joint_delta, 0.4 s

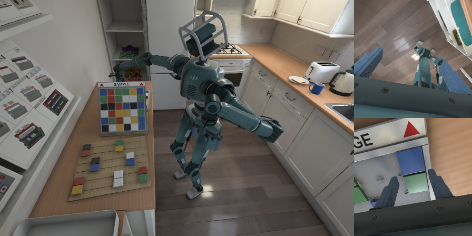R joints 83 70 -117 40 -65 67 -9, 393 -685 47, -1 0 -100, -43 -91 0, 57. L joints 124 97 -96 128 -75 114 -125, 271 401 296, 0 0 -100, 34 -94 0, 110. Torso joints 473. Base. Camera 682 816 876, -41 -67 -62, -87 49 4

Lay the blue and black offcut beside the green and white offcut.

R656579508713352581600500
